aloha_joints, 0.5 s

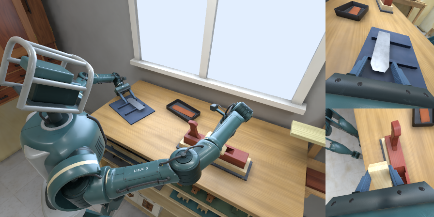R joints 101 25 -98 44 -55 99 83, 581 -187 202, -20 37 -91, 87 49 0, 47. L joints 69 68 -102 38 -15 92 -121, 434 506 24, 21 -82 -52, -97 -25 0, 66. Torso joints 391. Base. Camera 125 -611 844, 36 70 -62, 88 -47 -1
[1.205, 1.192, -1.786, 0.670, -0.264, 1.601, -2.120, 0.60, 1.771, 0.433, -1.717, 0.769, -0.968, 1.725, 1.441, 0.43, 0.391, 0.000, 0.000, 0.000]

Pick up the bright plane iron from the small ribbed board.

[1.199, 1.187, -1.785, 0.662, -0.261, 1.607, -2.126, 0.34, 1.771, 0.431, -1.717, 0.767, -0.968, 1.726, 1.441, 0.34, 0.391, 0.000, 0.000, 0.000]
